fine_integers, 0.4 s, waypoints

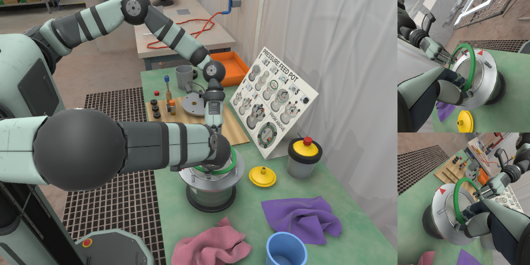R 508 -95 174, 0 -1 -100, 18 98 -1, 4, tips 13 31 104, 20 47 105, 5 47 105, -8 34 56. L 540 51 176, 1 0 -100, 16 99 0, 3, tips 13 -31 104, 20 -47 105, 5 -47 105, -8 -33 55. Camera 427 -577 719, 9 77 -63, 99 -14 -3
50759,-9545,17445,2788,31243,-91,407,1271,3072,10419,1959,4729,10522,529,4749,10542,-846,3371,5556,53966,5147,17557,2555,31260,62,327,1250,-3119,10401,2014,-4703,10548,501,-4710,10528,-845,-3337,5518

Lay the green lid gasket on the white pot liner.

50737,-9567,17460,2759,30820,-127,332,1286,3143,10485,1953,4791,10509,527,4787,10543,-857,3369,5577,54015,5062,17561,2527,30838,20,293,1262,-3120,10474,2021,-4723,10554,500,-4730,10537,-846,-3337,5529
